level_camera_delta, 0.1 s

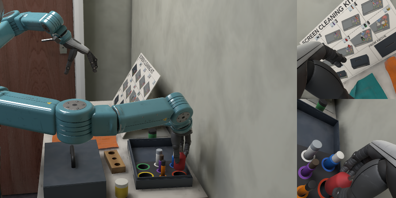R 114 576 1130, -1 100 0, 38 1 92, 28, tips 15 24 124, 21 68 125, 4 67 126. L -263 434 1587, 0 100 0, -92 0 -40, 96, tips 15 12 123, 21 -106 124, 4 -106 125. Base. Camera 665, 1 33 95, 100 -3 0

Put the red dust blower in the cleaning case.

R501512499500500499485t501513497i499492498m500495499 L500500500
